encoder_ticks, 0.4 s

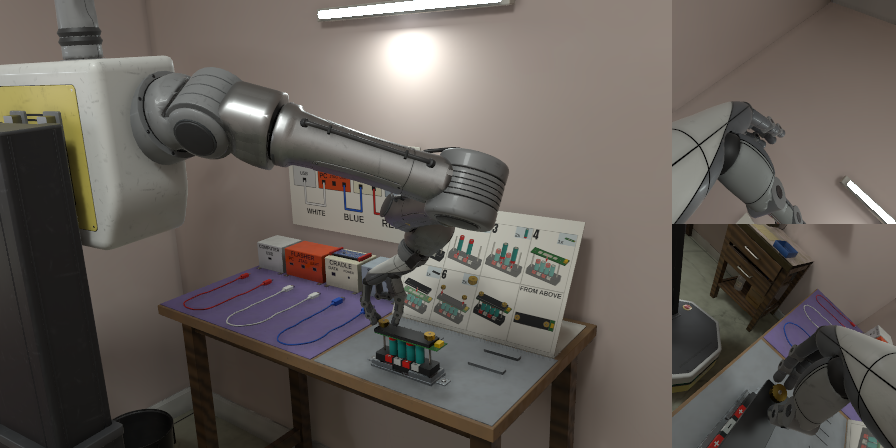R joints 34 67 -60 111 95 -49 -59, 482 -280 105, 1 -2 -100, -7 100 -2, 28, tips 15 29 134, 26 73 136, 7 72 136, -11 44 71. L joints -4 47 2 141 -28 -38 146, 515 350 608, 81 -56 17, -47 -80 -36, 104, tips 9 10 133, 25 -112 135, 7 -113 135, -11 -113 131. Torso joints 889. Base. Camera -580 -920 662, 79 56 -27, 56 -82 -6
2432,2810,1368,3312,3130,1486,1378,28,15,29,134,26,73,136,7,72,136,-11,44,71,2002,2579,2070,3654,1730,1617,3704,104,9,10,133,25,-112,135,7,-113,135,-11,-113,131,889,0,0,2048

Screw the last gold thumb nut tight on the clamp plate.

2527,2724,1344,3197,3239,1212,1010,28,15,28,134,26,73,136,7,72,136,-11,44,71,2001,2579,2071,3656,1730,1618,3704,104,9,10,133,25,-112,135,7,-113,135,-11,-113,131,889,0,0,2048
